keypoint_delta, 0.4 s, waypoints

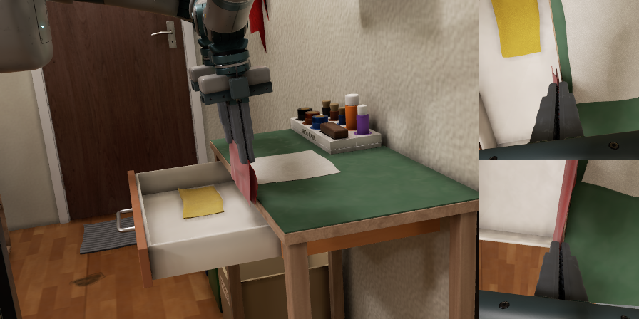R -14 298 1066, 7 100 1, 97 -7 22, 2. L -45 298 1238, 7 100 2, 97 -7 22, 2. Base. Camera 1176, -2 27 96, 100 9 0

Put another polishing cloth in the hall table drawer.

R470606493519500505510499503 L470607495518498504510501502 B500500500
